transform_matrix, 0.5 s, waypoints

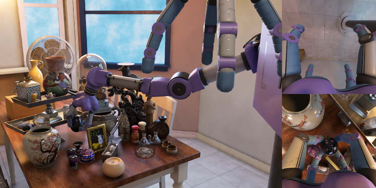R 871 -415 164, 42 -5 -90, -52 -83 -20, 59, tips 0 -39 179, 40 0 179, 0 40 179, -40 0 179. L 329 363 593, 0 0 -100, 0 -100 0, 195, tips 0 110 179, 110 0 179, 0 -110 179, -110 0 179. Camera 393 825 666, 12 -96 -26, -99 -12 0
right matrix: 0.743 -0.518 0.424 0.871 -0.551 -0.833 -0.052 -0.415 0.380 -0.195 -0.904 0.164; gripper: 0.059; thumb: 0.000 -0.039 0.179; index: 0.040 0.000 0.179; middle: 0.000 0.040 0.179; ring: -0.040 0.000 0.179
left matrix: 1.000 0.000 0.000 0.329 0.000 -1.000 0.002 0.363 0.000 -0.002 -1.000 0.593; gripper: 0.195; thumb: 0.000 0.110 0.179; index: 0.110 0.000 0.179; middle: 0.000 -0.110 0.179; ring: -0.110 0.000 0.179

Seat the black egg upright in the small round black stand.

right matrix: 0.739 -0.518 0.431 0.872 -0.551 -0.833 -0.055 -0.418 0.387 -0.197 -0.901 0.101; gripper: 0.044; thumb: 0.000 -0.027 0.174; index: 0.022 0.000 0.172; middle: 0.000 0.022 0.171; ring: -0.021 0.000 0.171
left matrix: 1.000 0.000 0.000 0.329 0.000 -1.000 0.000 0.364 0.000 0.000 -1.000 0.593
